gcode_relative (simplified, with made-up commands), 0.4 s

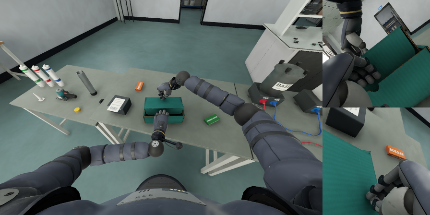R 620 -12 120, 1 1 -100, 57 82 1, 0, tips 12 44 121, 22 49 125, 3 53 126, -13 51 122, -28 53 109. L 477 -25 82, 63 -11 -77, -76 13 -64, 46, tips 15 -16 124, 21 -78 125, 4 -77 126, -13 -78 122, -28 -80 110. Base. Head 0 52. Camera 125 0 641, 62 0 -78, 0 -100 0

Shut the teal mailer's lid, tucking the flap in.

T1 G91 G1 X-1.5 Y-0.5 Z-2.3 A0.0 B-0.1 C0.2 S0.0
T2 G91 G1 X-8.4 Y18.9 Z38.1 A1.2 B6.0 C0.4 S50.1
T2 M100 (middle) 0.1 -0.9 0.5
